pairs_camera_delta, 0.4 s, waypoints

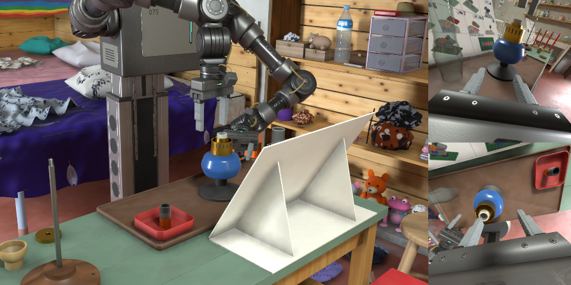R -6 -50 1344, -2 95 32, -70 21 -68, 74. L 64 36 1538, -18 45 -87, -98 -8 16, 62. Camera 592, 2 -95 -32

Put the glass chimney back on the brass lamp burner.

R: position x=-65 y=+19 z=-62 rotation rx=+0.1 ry=+0.0 rz=+0.0 | L: position x=+73 y=-54 z=+12 rotation rx=+1.1 ry=+0.4 rz=-0.3 grip=+7
